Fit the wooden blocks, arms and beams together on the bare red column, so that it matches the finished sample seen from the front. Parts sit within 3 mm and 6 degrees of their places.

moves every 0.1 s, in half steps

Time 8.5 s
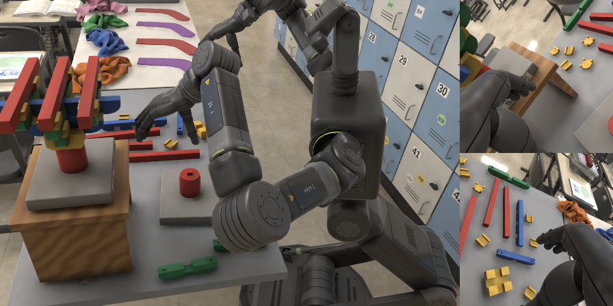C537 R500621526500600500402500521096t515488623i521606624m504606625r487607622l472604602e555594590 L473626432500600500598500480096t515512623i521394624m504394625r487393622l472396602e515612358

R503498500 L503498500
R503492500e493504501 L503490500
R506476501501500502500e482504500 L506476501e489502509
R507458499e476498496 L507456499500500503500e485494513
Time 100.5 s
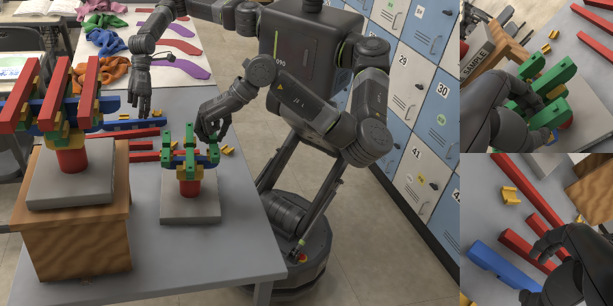C537 R434677542483598496523500403043t515518624i524576626m506576626r490540566l479539559e457611638 L497645459498600496600502508015t515469624i523439625m506440625r490457556l478458551e589631441

L503512500
hold
hold
hold
R503520500t500504500i500496500m500495500 L503500500t501492498i500504499m500504498
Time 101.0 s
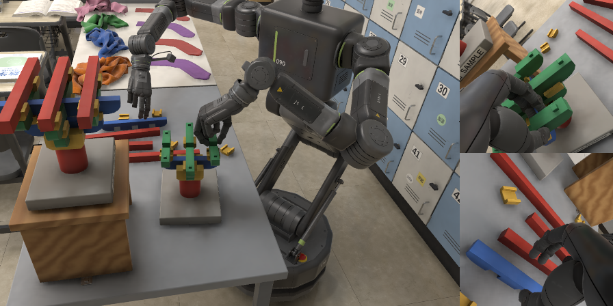C537 R434677542483598496523500403043t515518624i524576626m506576626r490540566l479539559e457611638 L497646459498600496600502508015t515469624i523439625m506440625r490457556l478458551e589632441

R503540500t500509500i500490500m500490500 Lt500498500i500501500m500501500
R503550500t500512500i500488500m500487500 L503502500t500501500i500499500m500499500
R502540499t500511500i500487500m500487500 Lt500501500i500498500m500499500
R503524500t500510500i500494500m500494499 Lt500502500i500498500m500498500
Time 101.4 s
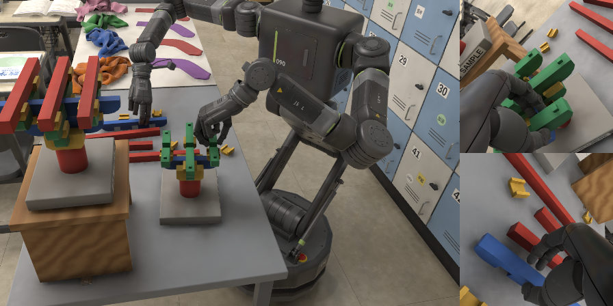C537 R434685542483599496523500403020t515529624i524564626m506564626r490540566l479539559e456612636 L497647459498600496600502508019t515471624i524438625m506438626r490457556l478458551e589633441

R503508500t500503500i500494499m500495499 L503494500t500502500i500497500m500498500
Rt501502499i500498499m500497499 L504480499t500507500i500493500m500492500r500501502l500501501
Rt501507497i499496498m500495498r500501498l500500498 L506464498t500512500i500487500m500487500r500504504l501503503
Rt502514495i499494498m500493497r500500497l501500497 L515446493500504500500t500516500i500483500m500482500r500501505l500502505
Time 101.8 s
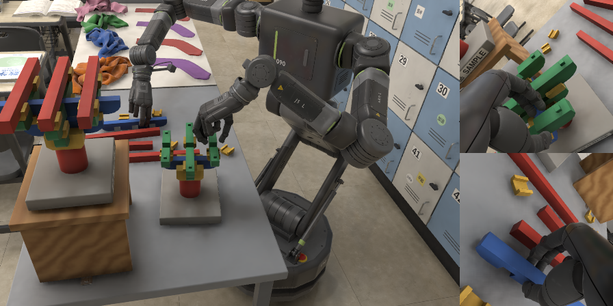C537 R434686542483598496523500403017t515529625i524561625m506561626r490540566l479539559e456612636 L497645459498600496600502508028t515475624i524433625m506433626r490457557l478459552e589631441

L530436486502510499500r500501503
Rt502514496i499494498r500500497l501501497 L555432470502516499500i500492500r500499505l500500502
R503494500m499493497r500500497 L578440459504518499500l501500502
R504480499l500500498 L596454449504520499500
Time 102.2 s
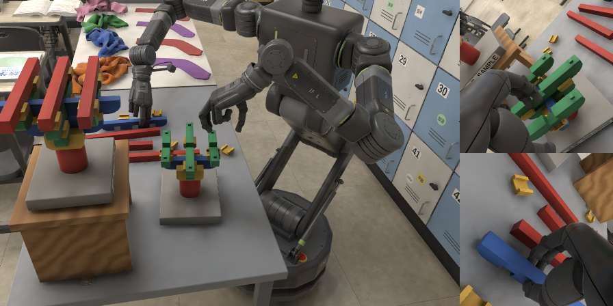C537 R434686542483598496523500403015t515530624i524561625m507561625r490540561l479540555e456612636 L506632454498600497600502499057t514489624i524417625m506417626r490459563l478461556e595626438

R503460497r500500497l500500498 L602466447503520497500r500500502
R505436493 L597474448503520497500l500500502
R510420487501502502500 L587478454503518497500r500501501
R520410471t501513496r500501498l500501498 L569484464503514497500r500501501l500500502
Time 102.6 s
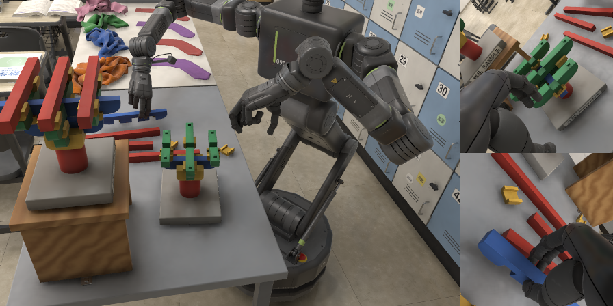C537 R435678541483598496523500403015t515530624i524561625m506561625r490540559l479540553e457611638 L522627446499600499599501488058t514490624i524417625m506417626r490459565l479461558e610624437

R531408453500504503500 L554488471502510499500
R542416434e472490460 L533492483502506499500
R550430422498504501500r499501499l500501499e464488441
R557442412500504500500
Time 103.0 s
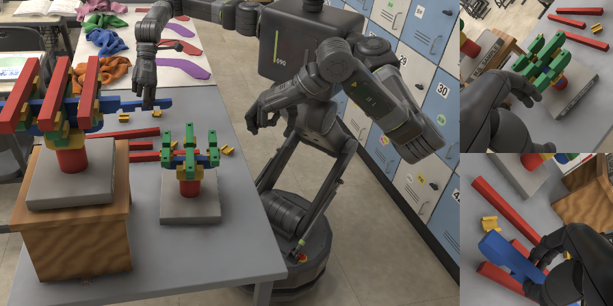C537 R442661529482598496520500402015t515530624i524561625m506561625r490541557l478541551e453609631 L531625441499600500598501482058t514490624i524417625m506417626r490460566l479461559e615624437

R560450409 L500500500
R558450407498504501500r500501499
R561450408
R563450409500504503500
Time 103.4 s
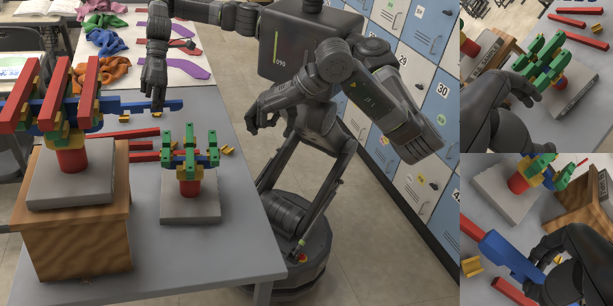C537 R452653514481598497518500402015t515530624i524561625m506561625r490542556l478542551e445607614 L531625441500600500598500482058t514490624i524417625m506417626r490460566l479461559e615624437

R561450408e478468389
R561452408500504503500e487464384
R560452409e495462387
R563452409498504501500
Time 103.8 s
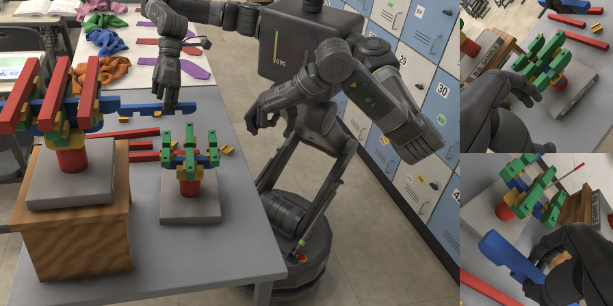C537 R463644496480598497516501401015t515531624i524561625m506561625r490542556l478542551e442600592 L531625441500600500598500482058t514490624i524417625m506417626r490460566l479461559e615624437

R558452410498504501500
R560450409
R560450409497504503500
R560450409
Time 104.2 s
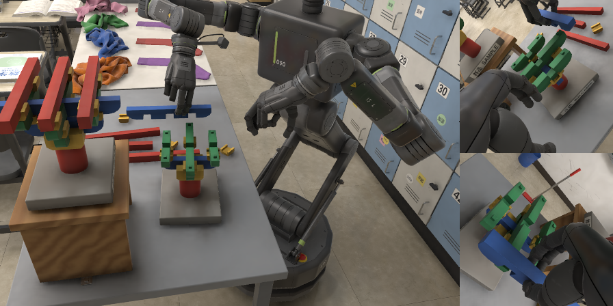C537 R474635478480598498514500401015t515531624i524561625m506561625r490542556l478542551e445594570 L531625441500600500598500482058t514490624i524417625m506417626r490460566l479461559e615624437

R560454409500504503500e547460396
R559466412
R556486417498504501500t500513496r500501500
R543516436
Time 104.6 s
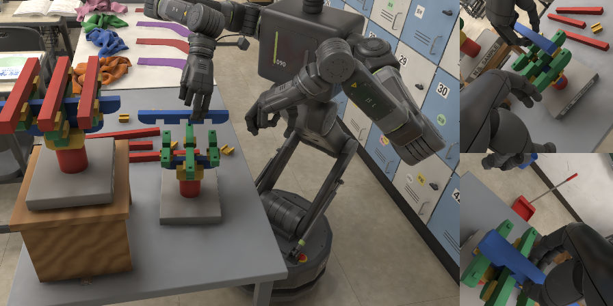C537 R487627458478598498511501401015t515531624i524561625m506561625r490542556l478542551e455588551 L531625441500600500598500482058t514490624i524417625m506417626r490460566l479461559e615624437

R528540459497502503500
R512548483
R505542496
R501522502
